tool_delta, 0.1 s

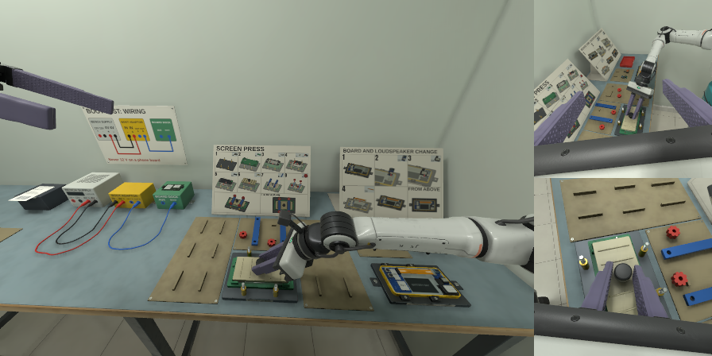R -17 451 325, -59 76 27, 42 0 91, 33. L -267 35 269, 89 38 24, 27 -3 -96, 128. Base. Camera 506, 0 48 88, 100 0 0

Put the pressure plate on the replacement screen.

R500500500500500500507 L500500500 B500500500
